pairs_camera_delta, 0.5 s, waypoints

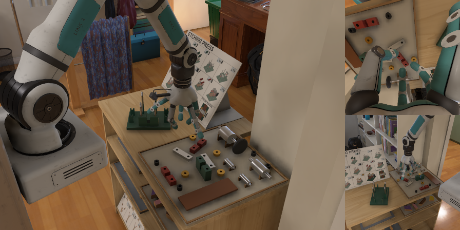R 29 24 1230, -2 84 55, 62 -42 66, 41, tips 0 -29 147, 113 -36 129, 17 23 147, -17 23 147, -110 -36 132. Base. Camera 842, -1 -83 -55

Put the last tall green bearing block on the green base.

position x=+84 y=+103 z=-91 rotation rx=-0.2 ry=+26.6 rz=+15.8 thumb thumb_x=+0 thumb_y=+0 thumb_z=+0 index index_x=+0 index_y=+0 index_z=+0 middle middle_x=+0 middle_y=+0 middle_z=+0 ring ring_x=+0 ring_y=+0 ring_z=+0 little little_x=-4 little_y=-2 little_z=-4 | base forward=+0 left=+0 turn_left=+0.0
